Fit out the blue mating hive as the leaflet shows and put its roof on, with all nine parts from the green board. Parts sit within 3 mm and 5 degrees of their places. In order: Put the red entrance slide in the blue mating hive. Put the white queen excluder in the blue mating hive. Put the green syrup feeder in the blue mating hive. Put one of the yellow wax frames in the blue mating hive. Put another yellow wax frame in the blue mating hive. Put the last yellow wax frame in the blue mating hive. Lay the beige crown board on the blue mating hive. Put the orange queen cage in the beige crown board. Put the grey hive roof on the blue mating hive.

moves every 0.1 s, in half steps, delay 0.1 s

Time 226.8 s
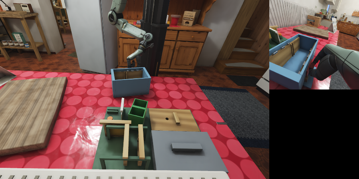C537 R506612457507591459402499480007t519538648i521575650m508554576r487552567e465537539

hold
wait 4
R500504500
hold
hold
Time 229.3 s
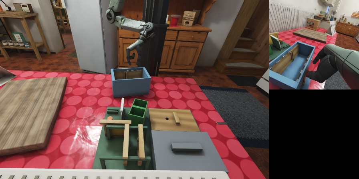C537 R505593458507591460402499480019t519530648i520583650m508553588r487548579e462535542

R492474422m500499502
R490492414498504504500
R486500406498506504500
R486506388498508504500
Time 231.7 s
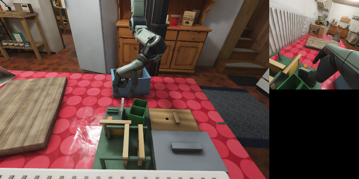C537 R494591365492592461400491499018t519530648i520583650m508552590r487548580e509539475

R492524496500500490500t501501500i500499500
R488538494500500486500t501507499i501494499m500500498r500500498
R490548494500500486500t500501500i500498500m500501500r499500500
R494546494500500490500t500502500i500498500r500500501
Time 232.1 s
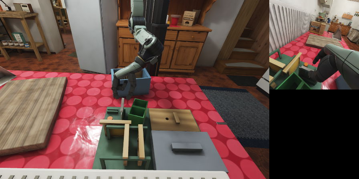C537 R493595364498592461400498499014t520533648i521580650m508552589r487548579e508538475

R498540494t500507498i500492498m500500498r500500498
R500528494t500500501i500499500m500500501r501500500
R500514498t500503500i500497500m500500499r500500499
Rt499496501i499504501m500500501r500500502
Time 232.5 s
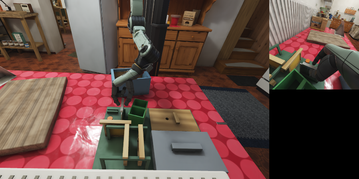C537 R492604362502592461400502499007t520538647i521575649m508552588r487548578e507538472

Rm500500501r500500501
hold
Rt500503500i500498500
Rt500505500i500497500
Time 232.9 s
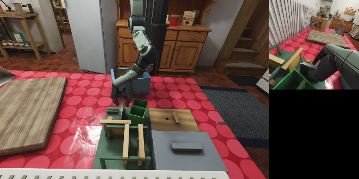C537 R492604363502592461400502499012t519534648i520578650m508552590r487548580e507538472

Ri500497500
Rt500504500i500497500
Rt500503500i500497500
Rt500503500i500496500
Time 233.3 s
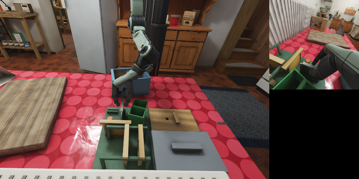C537 R492604363502592461400502499005t519539648i521575650m508552590r487548580e507538472

Rt500504500i500496500
Rt500504500i500496500
Rt500499500i500500501
Rt501504498i501495498m500500499r500500499
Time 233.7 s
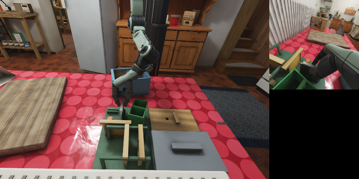C537 R492604363502592461400502499000t519543649i521571650m508552590r487548580e507538472

Rt501510496i502489496m500499496r500500497
Rt501515495i502486494r500500496
R500492498i502487496m500500496r500500496
R500470500i502488496m500500496r500500497
R500444502m500500496r500500497
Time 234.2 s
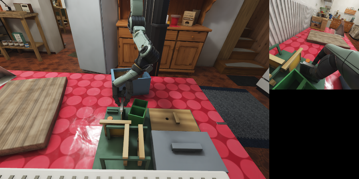C537 R492603362502592461400502499000t520544648i522569649m508552586r487548576e507538472

R500420506m500500496r500500497
R502406518t502513496m500500496r500501497
R503406538502498500500m500500496r500501497
R503414560502496500500
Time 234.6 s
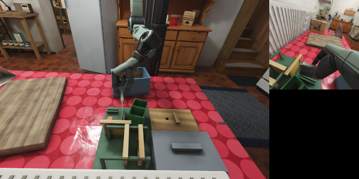C537 R492586364502592461400502499000t519544648i522570650m508552580r487549572e506539476

R502432584504494500500m500501497r500501497
R504452602504492500500
R504468614506492500500
R503478620506492502500m500501499r499502499
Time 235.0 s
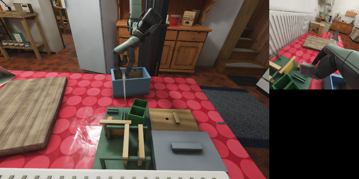C537 R493570382504593463400502495000t519544648i522570650m508553577r487550568e505544490

R505482620506492502500
R505482622506492500500
R503484622506492500500
R504494614506492500500
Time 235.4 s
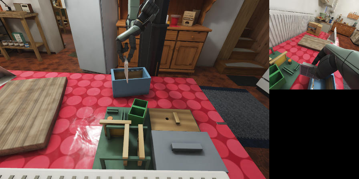C537 R494565408506594466401502489000t519544648i522570650m508554576r486552567e500547512

R502524588506494500500
R501550556504496500500
R501556526
R502544506
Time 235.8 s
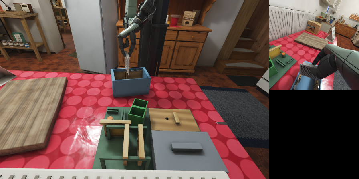C537 R494568428507595469401502484000t519544648i522570650m508554576r486552567e494545531

R500524500502500500500t504512496
R500508500
hold
hold
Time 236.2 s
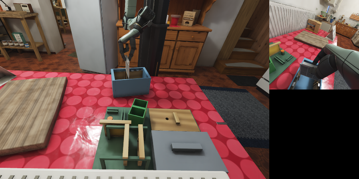C537 R494574428507595470401502484000t520544648i522570650m508554576r486552567e493545533

R502502500500498504500
R502502502500498506500
R502502502500498506500
R502502502500500506500
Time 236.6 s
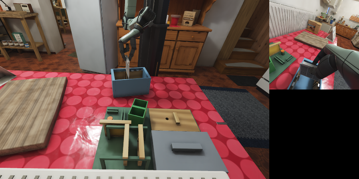C537 R495574429505595470401500483000t520544648i522570650m508554576r486552567e493544533

R502510502500500504500
R500516500
R500518500
R500516500
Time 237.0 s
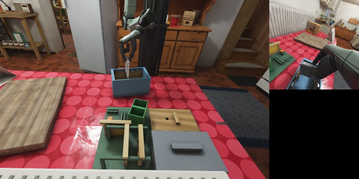C537 R495575429502595470402497483000t520544648i522570650m508554576r486552567e492544533

R500512496
R500506494
R500504496
R500508498
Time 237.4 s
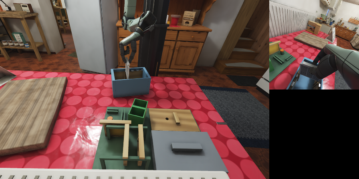C537 R495578428502595470402497483000t520544648i522570650m508554576r486552567e492544533

R500514500
R500520502
R500514502
R500506502
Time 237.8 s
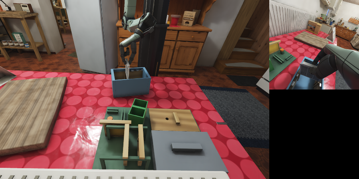C537 R495580428502595470402497483000t520544648i522570650m508554576r486552567e492544533

hold
hold
R498510506494500500500
R498520514488498498500
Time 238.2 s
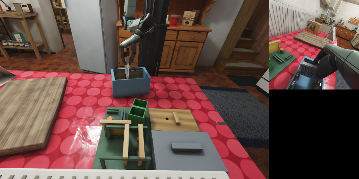C537 R495581428502595469402497483000t520544648i522570650m508554576r486552567e492544534

R498534516488498498500
R498544512490500498500
R498552506
R500556502
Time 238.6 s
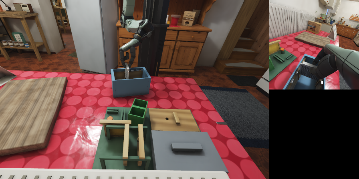C537 R494588431504592462402497483000t520544648i522570650m508554576r486552567e488542541

R500556498
R500552500
R500542502
R500530500
